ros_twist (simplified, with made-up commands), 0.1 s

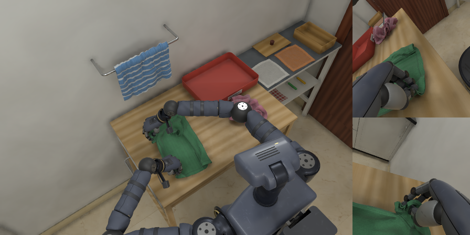R 637 142 883, 3 4 -100, 45 89 5, 0, tips 16 53 119, 30 55 124, 4 59 125, -13 52 122, -28 53 109. L 415 153 857, 1 -3 -100, -5 100 -3, 0, tips 14 -53 119, 23 -58 126, 2 -56 125, -13 -51 122, -28 -52 109. Base. Camera -118 374 2099, 52 -26 -81, -54 -84 -8

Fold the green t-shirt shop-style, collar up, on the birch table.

right_twist: {linear: {x: -0.017, y: -0.106, z: 0.040}, angular: {x: 0.20, y: -0.05, z: 0.32}}
right_gripper: {position: 0.000}
right_thumb: {thumb_x: 0.000, thumb_y: 0.000, thumb_z: 0.000}
right_index: {index_x: 0.000, index_y: 0.000, index_z: 0.000}
right_middle: {middle_x: 0.000, middle_y: 0.000, middle_z: 0.000}
right_ring: {ring_x: 0.000, ring_y: 0.000, ring_z: 0.000}
right_little: {little_x: 0.000, little_y: 0.000, little_z: 0.000}
left_twist: {linear: {x: 0.002, y: -0.045, z: 0.026}, angular: {x: 0.12, y: 0.00, z: -0.02}}
left_gripper: {position: 0.000}
left_thumb: {thumb_x: 0.000, thumb_y: 0.000, thumb_z: 0.000}
left_index: {index_x: 0.000, index_y: 0.000, index_z: 0.000}
left_middle: {middle_x: 0.000, middle_y: 0.000, middle_z: 0.000}
left_ring: {ring_x: 0.000, ring_y: 0.000, ring_z: 0.000}
left_little: {little_x: 0.000, little_y: 0.000, little_z: 0.000}
cmd_vel: {linear: {x: 0.000, y: 0.000}, angular: {z: 0.00}}
